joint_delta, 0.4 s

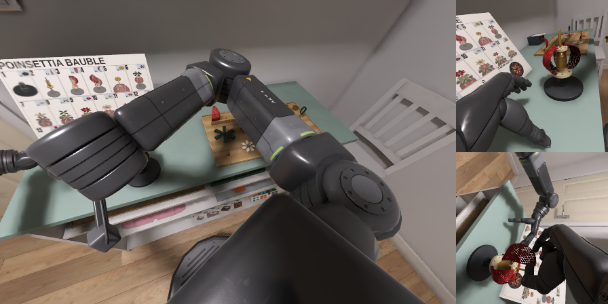R joints 99 17 -78 131 47 -100 36, 404 9 1010, 53 -33 -78, 55 84 2, 13, tips 17 27 107, 17 65 108, 7 44 68, -10 41 61, -21 40 55. L joints 67 21 -43 51 105 -86 -48, 563 86 861, -37 -39 -84, -31 91 -29, 96, tips 15 12 123, 21 -106 124, 4 -106 125, -13 -107 122, -28 -104 102. Torso joints 229. Base. Head -43 49. Camera 100 -51 1308, 40 -44 -80, -67 -74 7

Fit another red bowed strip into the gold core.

R445524415470394573499498t500501499i500497499m500500500r500500500l500500500 L499499500499500500499500 B500500500
